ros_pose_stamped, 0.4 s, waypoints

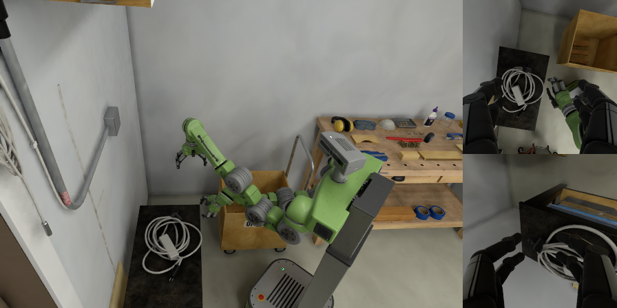R 589 179 163, 55 1 -84, -71 53 -46, 54, tips 18 -35 147, 18 35 147, -18 35 147, -18 -35 147. L 679 202 470, 14 -11 -98, -59 -81 1, 120, tips 18 68 147, 18 -67 147, -18 -67 147, -18 67 147. Camera -133 1028 1499, 44 -63 -64, -77 -63 9
right_pose: {position: {x: 0.5888, y: 0.1785, z: 0.1634}, orientation: {x: -0.468, y: 0.837, z: -0.136, w: 0.250}}
right_gripper: {position: 0.0538}
right_thumb: {thumb_x: 0.0184, thumb_y: -0.0349, thumb_z: 0.1471}
right_index: {index_x: 0.0184, index_y: 0.0349, index_z: 0.1466}
right_middle: {middle_x: -0.0184, middle_y: 0.0349, middle_z: 0.1466}
right_ring: {ring_x: -0.0184, ring_y: -0.0348, ring_z: 0.1466}
left_pose: {position: {x: 0.6792, y: 0.2025, z: 0.4698}, orientation: {x: 0.948, y: -0.306, z: 0.083, w: 0.033}}
left_gripper: {position: 0.1198}
left_thumb: {thumb_x: 0.0184, thumb_y: 0.0684, thumb_z: 0.1469}
left_index: {index_x: 0.0184, index_y: -0.0674, index_z: 0.1468}
left_middle: {middle_x: -0.0184, middle_y: -0.0674, middle_z: 0.1468}
left_ring: {ring_x: -0.0184, ring_y: 0.0674, ring_z: 0.1468}

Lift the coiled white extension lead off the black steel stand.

right_pose: {position: {x: 0.5701, y: 0.2336, z: 0.1427}, orientation: {x: -0.652, y: 0.686, z: -0.174, w: 0.274}}
right_gripper: {position: 0.0537}
right_index: {index_x: 0.0184, index_y: 0.0342, index_z: 0.1469}
right_middle: {middle_x: -0.0184, middle_y: 0.0342, middle_z: 0.1469}
right_ring: {ring_x: -0.0184, ring_y: -0.0342, ring_z: 0.1469}
left_pose: {position: {x: 0.6793, y: 0.2025, z: 0.4698}, orientation: {x: 0.948, y: -0.306, z: 0.083, w: 0.032}}
left_gripper: {position: 0.1200}
left_thumb: {thumb_x: 0.0184, thumb_y: 0.0683, thumb_z: 0.1469}
left_index: {index_x: 0.0184, index_y: -0.0678, index_z: 0.1467}
left_middle: {middle_x: -0.0184, middle_y: -0.0678, middle_z: 0.1467}
left_ring: {ring_x: -0.0184, ring_y: 0.0678, ring_z: 0.1467}
